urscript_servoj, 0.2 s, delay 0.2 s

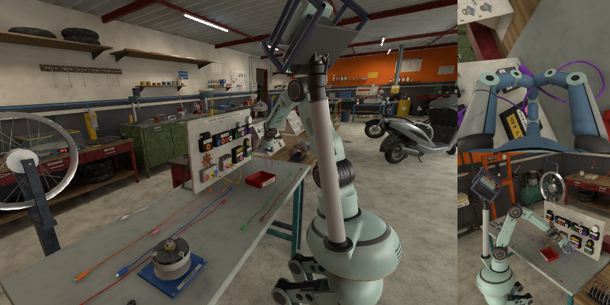R joints 27 9 114 -73 13 -72, 474 -325 940, 46 -55 -70, -23 68 -69, 2, tips 0 -9 130, 8 3 132, -9 3 133. Torso joints 142. Base. Camera -240 876 1333, 63 -72 -28, -76 -65 -5
servoj([0.4749, 0.1628, 1.9904, -1.2688, 0.2338, -1.2606])
rq_move(251)
set_thumb([0.000, -0.009, 0.130])
set_index([0.008, 0.003, 0.132])
set_middle([-0.009, 0.003, 0.133])
set_torso([0.142])
set_base([0.000, 0.000, 0.0000])

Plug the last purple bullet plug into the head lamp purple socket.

servoj([0.6369, 0.1476, 1.9668, -1.4968, -0.1120, -1.3186])
rq_move(255)
set_index([0.003, 0.001, 0.129])
set_middle([-0.003, 0.002, 0.128])
set_base([0.000, 0.000, 0.0001])
